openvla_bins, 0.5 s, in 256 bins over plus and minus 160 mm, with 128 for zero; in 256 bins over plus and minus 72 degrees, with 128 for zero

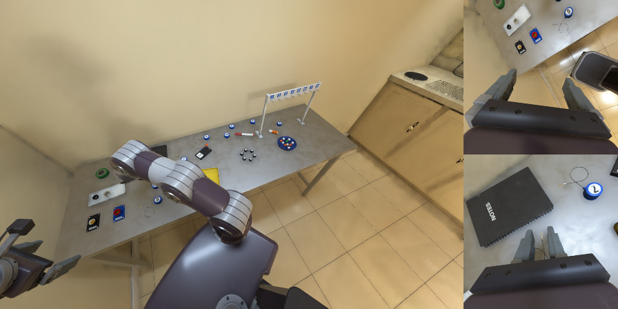R -438 78 868, 4 -2 100, 100 4 -4, 28. L -464 261 403, -21 28 94, 90 42 8, 94. Base. Head -58 51. Camera 775, 0 -63 -78

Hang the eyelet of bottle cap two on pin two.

127 132 136 128 128 127 68 128 128 128 128 128 128 255 128 128 128 128 128
